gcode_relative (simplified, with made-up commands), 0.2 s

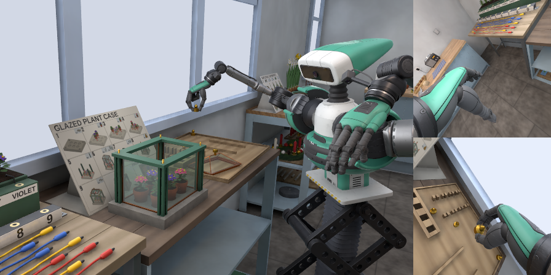R 455 -548 212, 0 -1 -100, 99 -17 0, 17, tips 15 30 124, 24 63 125, 6 61 125, -10 43 56, -22 41 51. L 299 484 302, 0 1 -100, -91 -42 0, 96, tips 15 12 123, 21 -106 124, 4 -106 125, -13 -107 122, -28 -104 102. Base. Camera 753 1175 550, -19 -94 -26, -98 19 5

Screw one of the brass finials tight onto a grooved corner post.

T1 G91 G1 X6.4 Y44.1 Z13.1 A0.0 B-0.1 C5.1 S2.1
